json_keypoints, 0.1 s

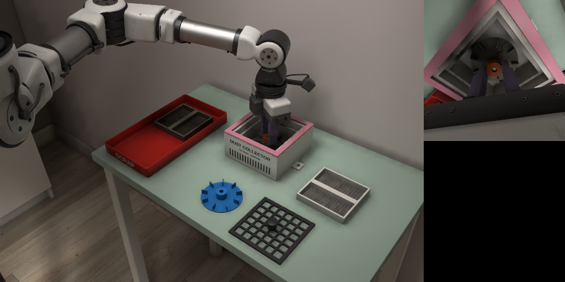R 768 -89 52, 0 0 -100, -34 -94 0, 26. Base. Camera 169 -662 674, 48 63 -61, 78 -63 -5
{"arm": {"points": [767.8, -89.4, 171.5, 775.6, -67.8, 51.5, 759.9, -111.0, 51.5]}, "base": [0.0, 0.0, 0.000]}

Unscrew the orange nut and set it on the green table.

{"arm": {"points": [766.7, -89.6, 171.5, 765.5, -79.2, 51.5, 768.2, -99.0, 51.5]}, "base": [-0.2, 0.0, 0.000]}
